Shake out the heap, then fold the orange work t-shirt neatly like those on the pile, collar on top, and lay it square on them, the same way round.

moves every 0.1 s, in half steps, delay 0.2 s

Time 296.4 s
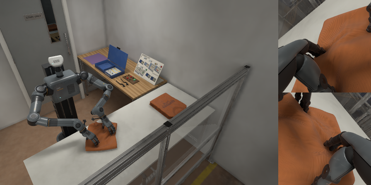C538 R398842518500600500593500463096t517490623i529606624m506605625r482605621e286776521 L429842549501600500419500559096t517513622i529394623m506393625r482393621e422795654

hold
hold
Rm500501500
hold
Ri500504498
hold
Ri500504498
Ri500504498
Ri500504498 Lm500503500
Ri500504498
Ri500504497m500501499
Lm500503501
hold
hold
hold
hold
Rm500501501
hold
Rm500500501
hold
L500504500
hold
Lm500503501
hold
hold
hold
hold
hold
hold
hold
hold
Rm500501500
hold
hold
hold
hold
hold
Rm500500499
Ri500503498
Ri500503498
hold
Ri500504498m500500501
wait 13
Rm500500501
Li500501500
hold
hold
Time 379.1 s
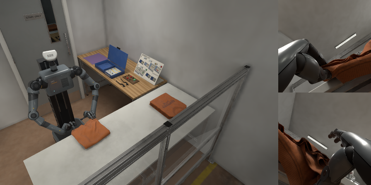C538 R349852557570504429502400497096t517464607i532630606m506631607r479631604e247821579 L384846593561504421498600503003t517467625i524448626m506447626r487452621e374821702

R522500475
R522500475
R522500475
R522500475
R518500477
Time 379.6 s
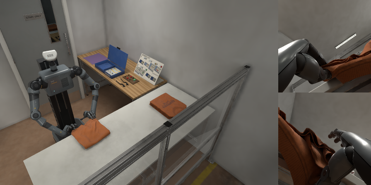C538 R355852550570504429502400497096t517464607i532630606m506631607r479631604e253820578 L384846593561504421498600503003t517467625i524448626m506447626r487452621e374821702

R512500488
R503500497
hold
hold
hold
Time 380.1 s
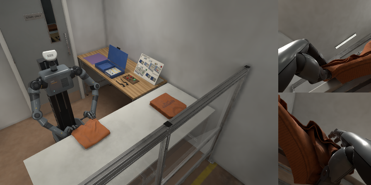C538 R357852547570504429502400497096t517464607i532630606m506631607r479631604e255820578 L384846593561504421498600503003t517467625i524448626m506447626r487452621e374821702

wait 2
R497498503t500501501i500499501m500499501r500499501
R494494507t499502502r501494505
R494492507t499510507i500494504m500496502
R496492506t500504503i499496504m500495504
R496492506498500501500t500503503i499496504m500495504r500496504
R494492507t500503504i500497503m500496504r500495504
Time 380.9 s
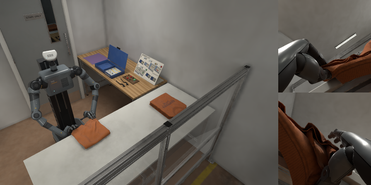C538 R356851548570504429502400497096t516469611i531626609m506629609r480626608e253820577 L384846593561504421498600503003t517467625i524448626m506447626r487452621e374821702

R491492508i499495504m500496504r501495504
R490490511t500504503i499494504m500496504r501494504
R489488514i499495504m500495504
R489488514t500502501i499495504m500495504r501495503
R489488514i499496503m500494503r500496503e488494492
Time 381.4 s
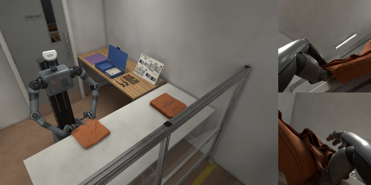C538 R355849550570504429503400498096t517473616i531621614m506623615r481620613e251819577 L384846593561504421498600503003t517467625i524448626m506447626r487452621e374821702

R489488514t500504501i499494504m500494504r500496503
R489486514t500508503i499494503m500495503r500496503
R487488515t500510504i499494503m500496503r501495503
R487488515t500505502i499495503m500495503r500495502
R487488515i500496503m500495503r501494502
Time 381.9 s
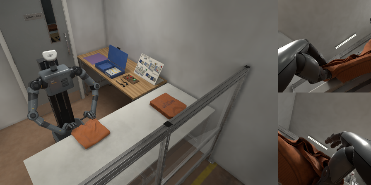C538 R351846554570504429503400498096t517479618i530613620m506614621r481613618e247818575 L384846593561504421498600503003t517467625i524448626m506447626r487452621e374821702

R489486514t500502501i499495502m500495502
R489488514t500505502i499494502m500494501r500497501
R490490511t500503502m500495501r500496500
R492490508t500503501i500499500m500496500r500496500
R494488507t500502501i500502499m500497500
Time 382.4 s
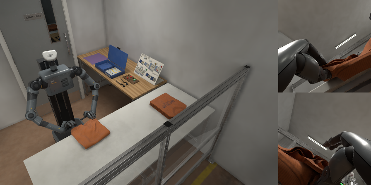C538 R348843558570504429503400498096t517486621i529602625m506607624r482606621e242817574 L384846593561504421498600503003t517467625i524448626m506447626r487452621e374821702

R494488507t500503501
R492486508
R494486507t500502501
R497492503t500502501
hold
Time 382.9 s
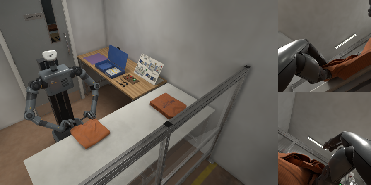C538 R346840560570504429503400498094t517489622i528598626m506602624r482602621e240816574 L384846593561504421498600503003t517467625i524448626m506447626r487452621e374821702

hold
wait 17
R505498496
R509498490
R511498486
R513498485
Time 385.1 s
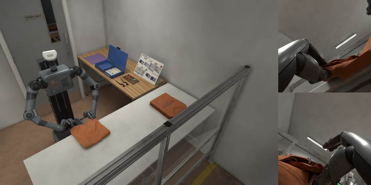C538 R346838559570503429503400498092t517491623i528598626m506602624r482602621e240816573 L384846593561504421498600503003t517467625i524448626m506447626r487452621e374821702

R514498487502500499500
R512498488
R512498488
R512498488
R508500492
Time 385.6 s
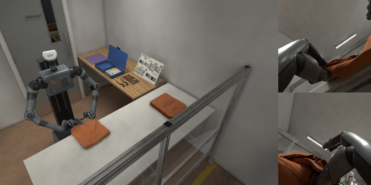C538 R350838556570504429502400497092t517491623i528598626m506602624r482602621e242816573 L384846593561504421498600503003t517467625i524448626m506447626r487452621e374821702

hold
hold
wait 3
R499500498t500503500i500502498m500497500r500497500
R499502498t500506501m500498500r501494500
R499504498t500517503i500496501m500495501
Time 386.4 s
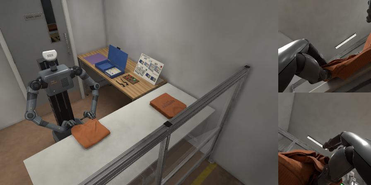C538 R351838555570504429502400497092t517491623i528598626m506602624r482602621e243816573 L384846593561504421498600503003t517467625i524448626m506447626r487452621e374821702

R500506500t499505500i500501498m500495500r500496500
R500506500m500495500r500496500
R500504500t500497499i500501498m500496500r501494500
R500504500498502501500t500501499i500498499m500495500
R500506500t500503500i500495500m500495500r500495500
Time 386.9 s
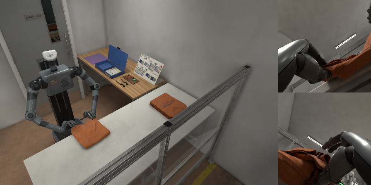C538 R351839554570504429502400497079t517500624i528596625m506595625r483594621e243816573 L384846593561504421498600503003t517467625i524448626m506447626r487452621e374821702

Rt500503500i500495500m500495500r500496500
R501504502t500504500i500495500m500495500r500495500
R501506502t500504500i500495500m500495500
R500506500t500506500i500495500m500495500r500495500
R500504500t500504500i500495500m500495500r500496500
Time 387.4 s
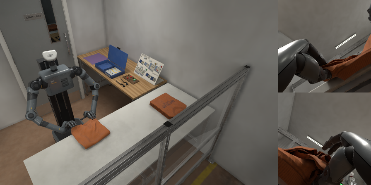C538 R351841554570503428503400498068t517504624i527589625m506588625r484586621e244817574 L384846593561504421498600503003t517467625i524448626m506447626r487452621e374821702

R500504500t500506500i500495500m500495500r500495500
R498504501t500504500i500495500m500495500r500496500
R498506501t500506500i500495500m500495500r500495500
R500506500t500504500i500495500m500495500r500495500
R500504500t500506500i500495500m500495500r500495500
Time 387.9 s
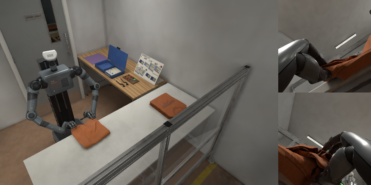C538 R351842554570503428503400498054t517510624i527582625m506580625r484580621e244817574 L384846593561504421498600503003t517467625i524448625m506447626r487452621e374821702

R500504500t500504500i500495500m500495500r500495500
R500504500t500506500i500495500m500495500r500495500
R500506500i500495500m500495500r500496500
Rt500507500i500495500m500495500r500496500
R500504500t500505500i500495500m500495500r500496500
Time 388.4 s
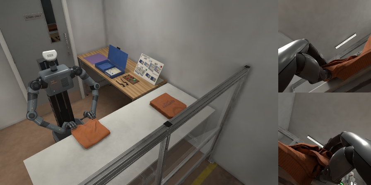C538 R351843554570503428503400498039t517517624i526574625m506572625r485572621e245818575 L384846593561504421498600503003t517467625i524448626m506447626r487452621e374821702

R500504500t500507500i500495500m500495500r500496500
R500506500i500495500m500495500r500496500
R500506500t500505500i500495500m500495500r500496500
R500504500t500505500i499495500m500495500r500496500
R498504501t500505500i499494500m500494500r500496500
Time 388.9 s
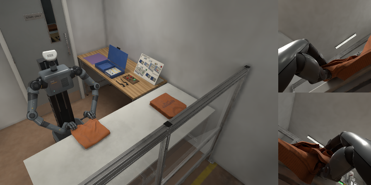C538 R351845554570503428503400498024t517525624i525567625m506565625r486566621e246818575 L384846593561504421498600503003t517467625i524448626m506447626r487452621e374821702

R498506501t500506500i499494500r500496500
R500506500t500506500i499494500m500494500r500496500
R500504500t500506500i499494500m500494500r500496500
R500504500t500507499i499493499m500494499r500496500
Rt500508499i499492499m500493499r500496500
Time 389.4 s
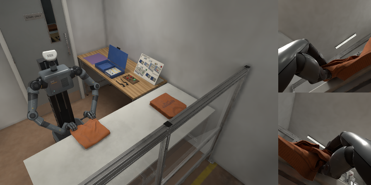C538 R351846554570503428503400498011t517531624i525560625m506558625r486561621e246819576 L384846593561504421498600503003t517467625i524448625m506447626r487452621e374821702

Rt500504499i499492499m500493499r500496500
Rt501512497i499492498m500495498r501493500
Rt503527490i499484493m500490495r501491500
Rt505539483i498478490m500487493
Rt506539482i498477489m500486493
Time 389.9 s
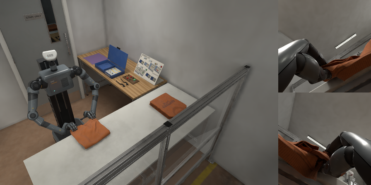C538 R351846555570503428503400498006t516532625i524555626m506555626r487553621e246819576 L384846593561504421498600503003t517467625i524448626m506447626r487452621e374821702

Rr501493497
Rr501492496
hold
Rt506538482
R502502499503498501500r501494497 L502498499501500502500
R501492497510498507500 L504486498507498506500
R501482497515500513500 L503474497516498511500
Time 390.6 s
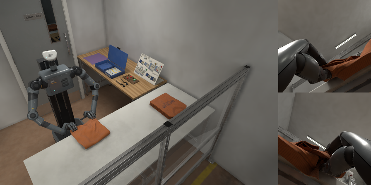C538 R351846555570503429502400498004t516535624i524555626m506555626r487550622e246819576 L384846593561504421497600503003t517467625i524448625m506447626r487452621e374821702

R501474497518500516500 L503466497519500513500
R503470497519498518500 L501466497519502513500
R503470497518498516500 L503466497517500514500
R501470497516500517500 L503466497517500514500
R501470497516500517500e476478484 L503466497517500514500
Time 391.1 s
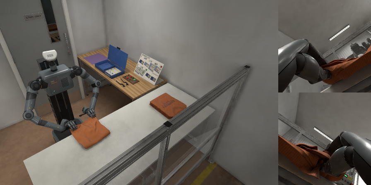C538 R351841554569522431515402484003t516535624i524555626m506555626r487548621e239815572 L385840592560522423487598517003t517467625i524448625m506447626r487452621e377817709

R503470497518498516500 L505464496519500513500
R506464493518500516500 L508460492520500515500
R509458490519500518500t506538481 L510452489521500517500e512484512
R510454489519500518500 L511450486521500517500e513486505
R510454489519502518500 L512450484520498515500
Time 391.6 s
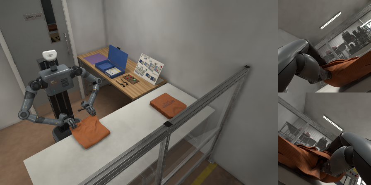C538 R352833552564543436530410469003t516535624i524554626m506555626r487547620e232809569 L386830591556543429473590534003t517467625i524448625m506447625r487452621e379813716

R509454490520502520500 L513450485520498515500
R510454489518500521500 L511450486521500517500
R510454489517500519500e510478478 L511450486521500517500
R509460490518502516500 L511454486520498515500
R507474495511500510500 L507472490513498510500
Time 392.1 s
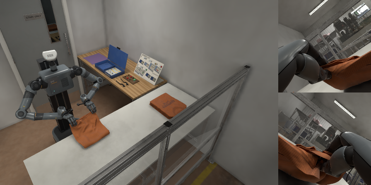C538 R355820549553566446546425453003t516535624i524555626m506555626r487547620e231804564 L390816587547565441459576551003t516467625i524448625m506447625r487452621e383810714

R502490499504500505500 L501490497
L499498503502500499500
hold
L500500500
hold
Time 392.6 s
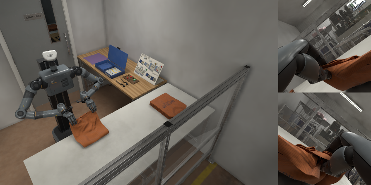C538 R355817549549571449549429449003t516535624i524555626m506555626r487547620e232802562 L391813586545571445456571555003t516467625i524448625m506447625r487452621e385810711

hold
R500500500
hold
R503490497504500505500 L505490496504500505500
R509474490510502509500 L511472486510500509500
R515460485515502513500 L515458480515500513500e529478461
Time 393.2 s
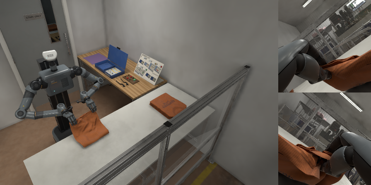C538 R356816548548572450550431448003t516535624i524555626m506555626r487547620e233802562 L391812585544572446455570556003t516467625i524448625m506447625r487452621e385809710

R516458482515502515500 L517456479517500514500
R515456485515502515500 L517456479517500514500
R515456485515502515500 L517456479517500514500
R515456485515502515500 L517454479516498512500
R514458483515502515500e535464476 L517456479518498512500
